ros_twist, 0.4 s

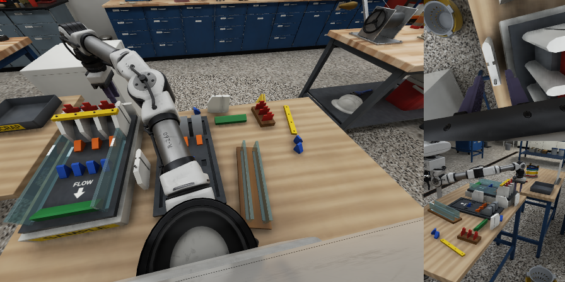R 849 308 143, 0 1 -100, -100 0 0, 36. Base. Head -10 52. Camera 244 -14 508, 61 -11 -78, -18 -98 0

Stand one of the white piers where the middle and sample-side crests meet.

twist: {linear: {x: 0.004, y: 0.001, z: -0.039}, angular: {x: -0.01, y: 0.00, z: 0.01}}
gripper: {position: 0.036}
cmd_vel: {linear: {x: 0.000, y: 0.000}, angular: {z: 0.000}}
head: {pan: 0.00, tilt: 0.00}
